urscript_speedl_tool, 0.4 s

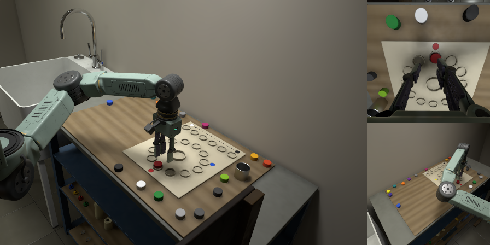R -12 596 788, 0 100 -1, -70 1 71, 38. Base. Camera 678, 5 51 86, 100 -9 0

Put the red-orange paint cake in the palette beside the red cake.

speedl(in_tool([-0.114, -0.202, -0.015, 0.00, 0.00, 0.00]), a=5)
rq_move(166)
set_base([0.000, 0.000, 0.000])
